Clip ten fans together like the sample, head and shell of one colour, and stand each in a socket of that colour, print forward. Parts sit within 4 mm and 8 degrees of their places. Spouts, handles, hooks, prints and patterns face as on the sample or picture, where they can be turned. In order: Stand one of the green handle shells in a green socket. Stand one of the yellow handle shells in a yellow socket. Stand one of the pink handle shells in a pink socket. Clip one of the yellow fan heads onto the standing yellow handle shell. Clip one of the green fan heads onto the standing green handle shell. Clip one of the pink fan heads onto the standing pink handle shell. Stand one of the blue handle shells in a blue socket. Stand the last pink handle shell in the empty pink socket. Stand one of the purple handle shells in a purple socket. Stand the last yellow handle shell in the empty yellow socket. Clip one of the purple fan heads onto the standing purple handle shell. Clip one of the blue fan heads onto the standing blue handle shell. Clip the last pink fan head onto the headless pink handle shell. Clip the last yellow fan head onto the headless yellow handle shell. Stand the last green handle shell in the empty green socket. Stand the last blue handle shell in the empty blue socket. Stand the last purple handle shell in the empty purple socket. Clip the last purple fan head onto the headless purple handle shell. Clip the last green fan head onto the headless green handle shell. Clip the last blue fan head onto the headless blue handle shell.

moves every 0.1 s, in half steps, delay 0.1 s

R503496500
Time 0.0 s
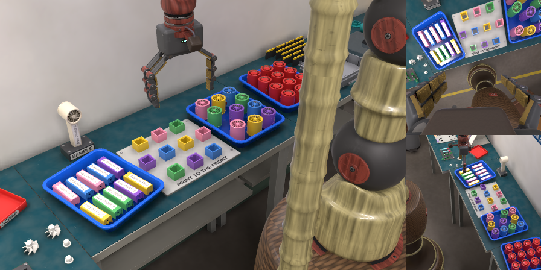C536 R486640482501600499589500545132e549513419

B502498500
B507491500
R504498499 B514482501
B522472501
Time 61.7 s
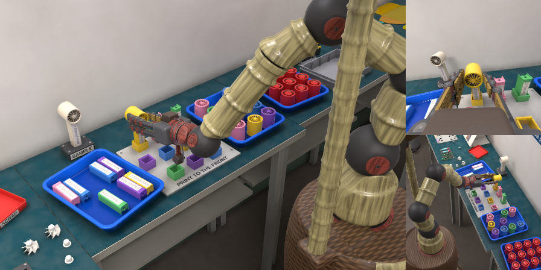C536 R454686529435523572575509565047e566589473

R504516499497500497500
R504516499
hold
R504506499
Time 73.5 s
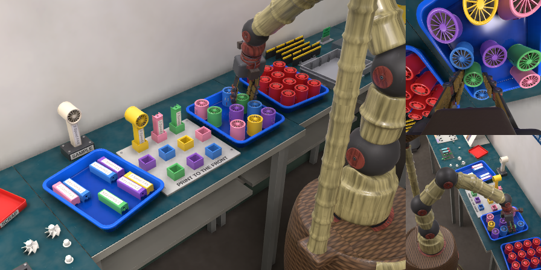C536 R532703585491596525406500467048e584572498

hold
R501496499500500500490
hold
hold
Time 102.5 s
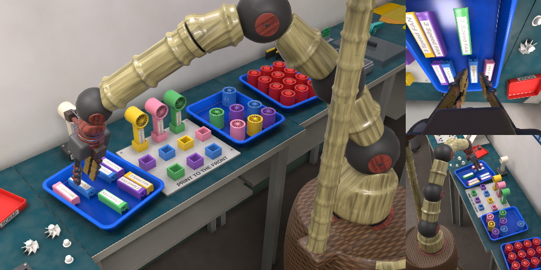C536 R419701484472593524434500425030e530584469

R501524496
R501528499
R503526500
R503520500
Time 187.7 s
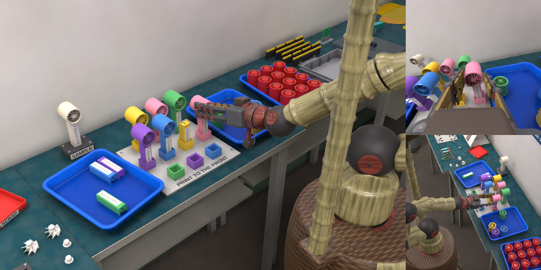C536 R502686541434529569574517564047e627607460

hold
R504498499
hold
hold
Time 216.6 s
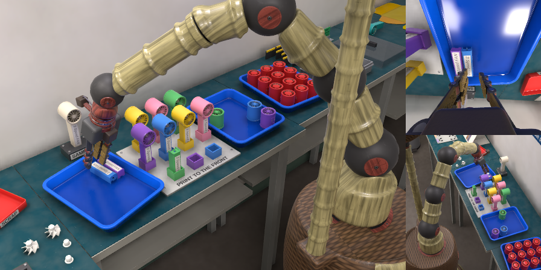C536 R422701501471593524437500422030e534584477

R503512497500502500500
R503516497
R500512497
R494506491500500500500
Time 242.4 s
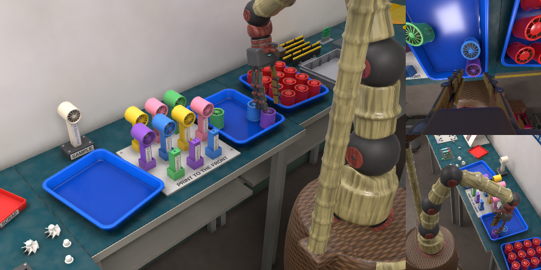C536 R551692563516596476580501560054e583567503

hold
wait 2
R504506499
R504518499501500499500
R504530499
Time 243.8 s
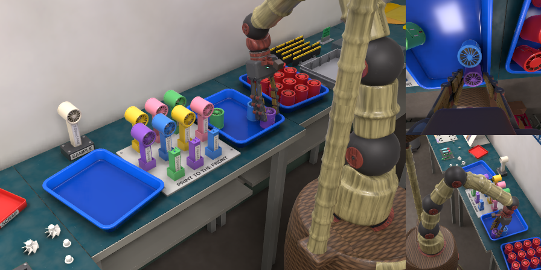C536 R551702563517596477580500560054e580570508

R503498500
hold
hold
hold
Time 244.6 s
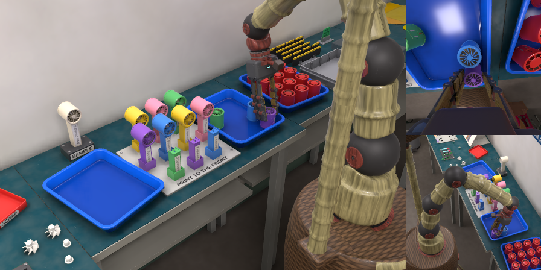C536 R551703563517596477580500559048e580570508

hold
R503496500500500500500
hold
hold
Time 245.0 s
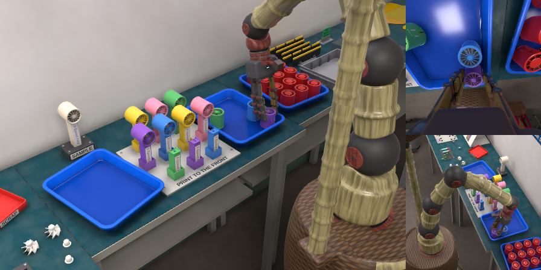C536 R551703563517596477580500560047e580570508

hold
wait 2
R501474499
R499450496503500500500
R485430482514498500500
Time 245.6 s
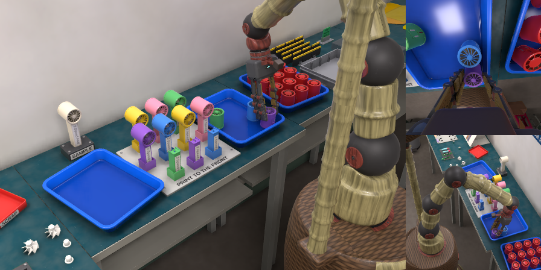C536 R551701563517596477580500560047e581569507

R471428462527494499500
R452438446542490500500
R441456437551488503500
R437472436557488506500
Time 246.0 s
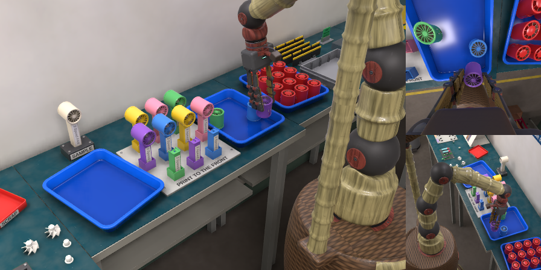C536 R545688557518598496578488562047e587563489

R437480436555488510500
R438484437555488516500
R440484436552488521500
R438484435549488527500
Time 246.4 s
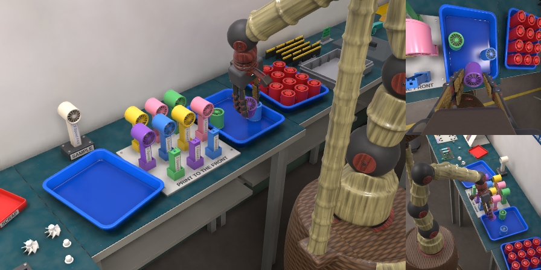C536 R531684544511592538574467559047e599562472

R435482432549488533500e527506493
R430482429546486541500
R425482425544482550500
R421484420538478561500
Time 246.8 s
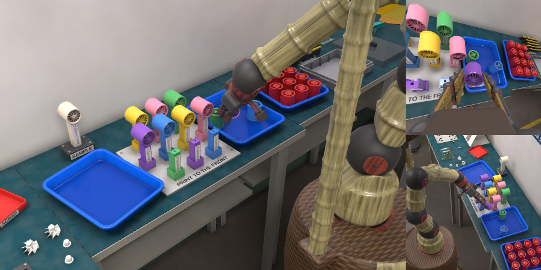C536 R518680530488572569577463552047e605563470

R420484416531476568500
R425496422519476565500
R435508432511478557500
R461522457505482540500
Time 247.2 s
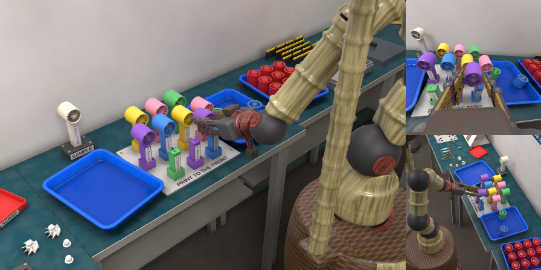C536 R499679511447538576579489560047e598571470

R485524482501490521500
R500516500500496508500
hold
hold
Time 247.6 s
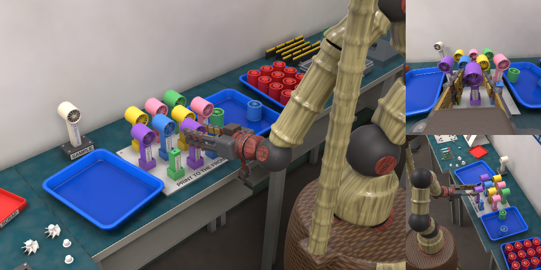C536 R495683507437528573576500565047e593575469

hold
hold
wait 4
R504500499
R506504500
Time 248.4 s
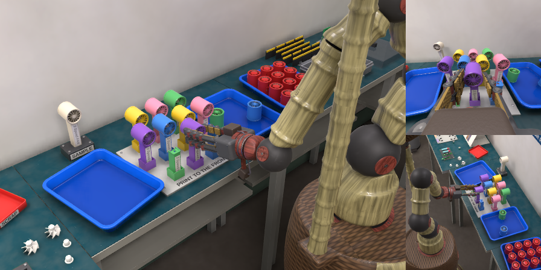C536 R496683507438528573576499565047e593575469

R504508499
R503508500
R501510499
R503510500499500499500
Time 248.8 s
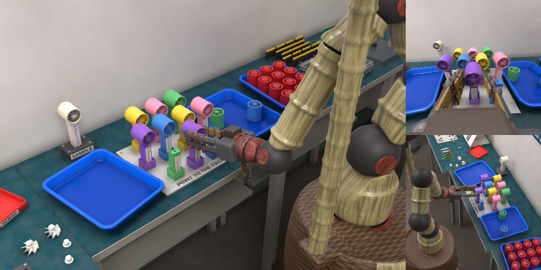C536 R496685507438528573576499565047e591575468

R504512499
R504516499497500497500
R503516500
hold
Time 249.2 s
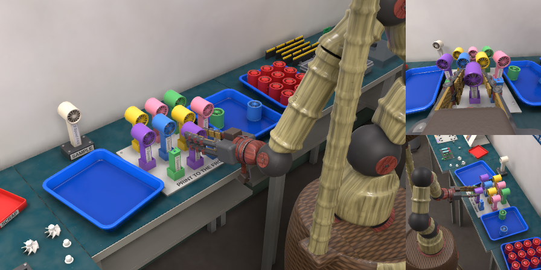C536 R496686507438528573576500565047e589576468

R503508500e496498501
R503498500499500499500e501494501
R504490501
R504484501
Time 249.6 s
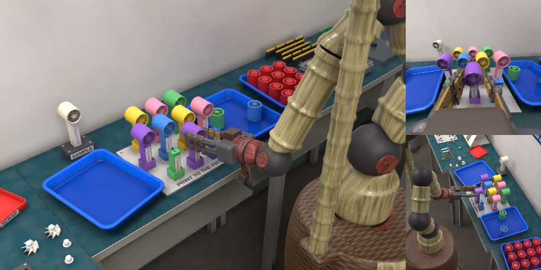C536 R496686507438528573576499565047e590575468

R506484500500500500500
hold
hold
hold
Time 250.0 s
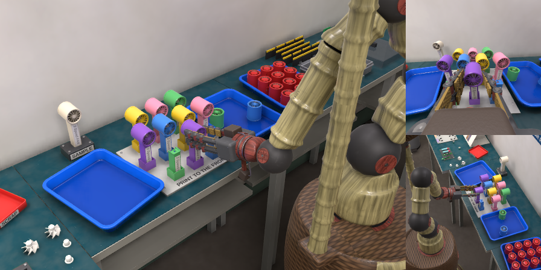C536 R496685507438529573576500565047e592575468

hold
R503502500
R503508500500500500510
R501508499500500500507
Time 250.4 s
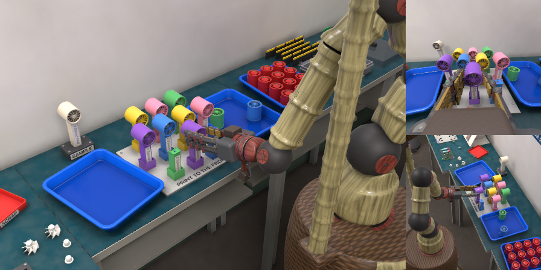C536 R496685507438529573576500565047e591575468

hold
hold
hold
hold
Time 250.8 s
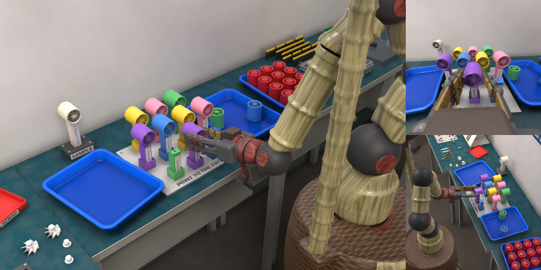C536 R496686507438529573576500565054e590576468

hold
hold
hold
hold
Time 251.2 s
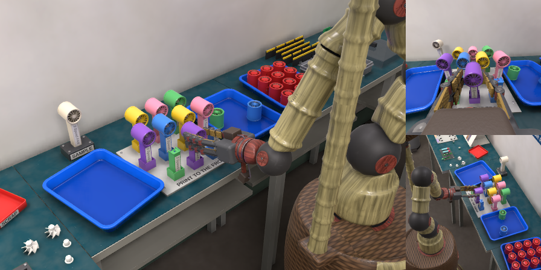C536 R496686507438529573576500565054e590576468

R513480487501500499500
R524460476503500494500
R527432473504504479500
R521412482506506463504
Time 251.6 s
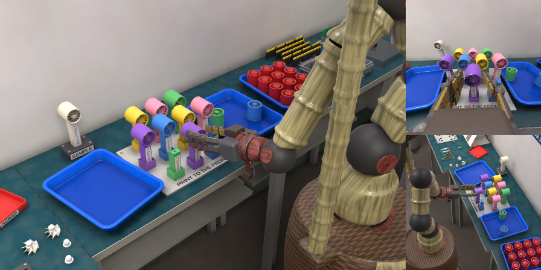C536 R499681504439530573576496565054e594574469

R513400493506506449500
R510404510506506438500
R510424538503500432500
R511448568502494428500
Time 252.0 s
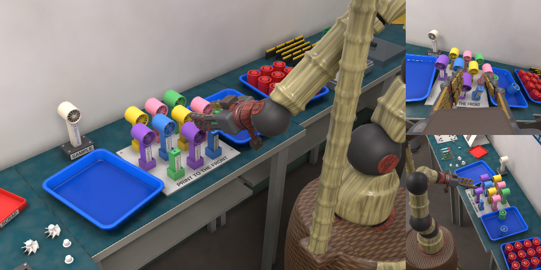C536 R501663504456547577570465562057e609566473

R515476589499488425500
R518498595495484424500
R516514593491476425500
R515520592486472429500
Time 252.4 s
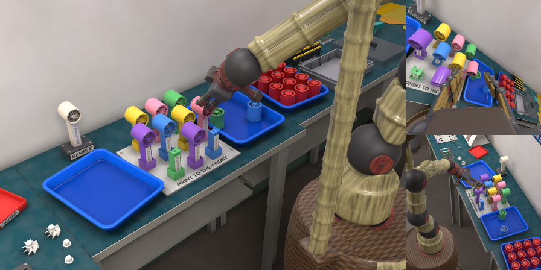C536 R504660522479567572536437569058e610562471

R515522589482466433500
R516522588478462438500
R518524586476458442500
R516528588472454446500
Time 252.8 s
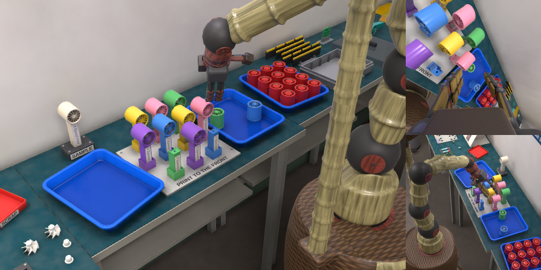C536 R506665540498582557487443581058e598560471

R515540586466450449500
R514558585462444453500
R514578574461442457500
R511588548463448469500
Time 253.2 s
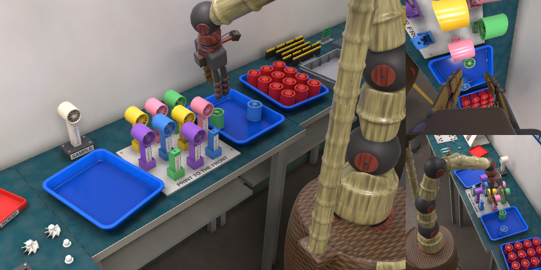C536 R508676558512593536442477578058e582562482

R507584521472460480500
R506562503484476490500
R503536497493488496500
R503512497
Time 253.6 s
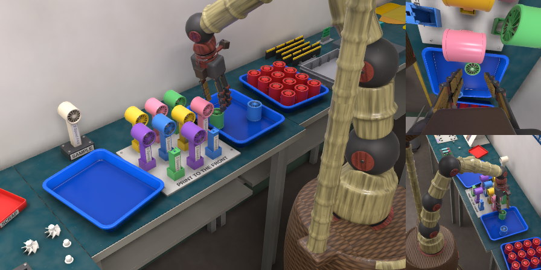C536 R509692563518596521423500564058e568568495

hold
hold
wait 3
R501506499
R501518499500502500500
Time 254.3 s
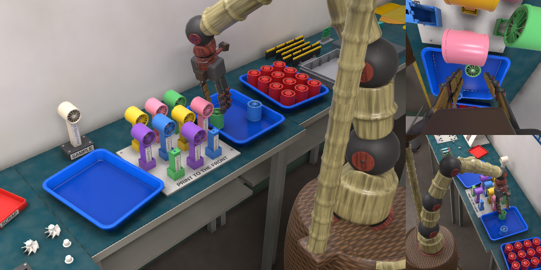C536 R509693563518596522423500563058e568568495

R503530500
R503536500
R503534500
R501526499
